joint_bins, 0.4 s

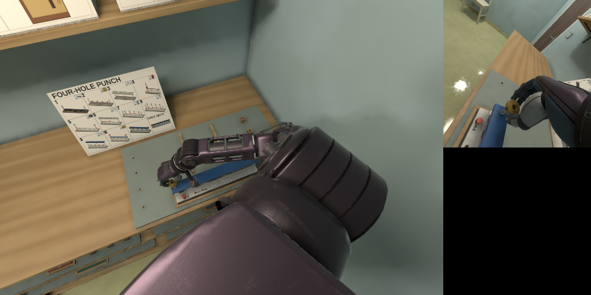R joints 11 43 -46 104 42 -45 -8, 385 -114 159, 0 0 -100, 66 75 0, 23, tips 13 20 104, 20 56 105, 5 54 105, -9 35 47, -18 35 43. Torso joints 923. Base. Head -48 60. Camera 94 -52 827, 33 -37 -87, -75 -67 0

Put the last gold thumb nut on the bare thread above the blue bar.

128 126 127 125 128 130 126 26 128 128 128 128 128 128 128 128 128 128 128 128 128 128 128 128 128 128 128 128 128
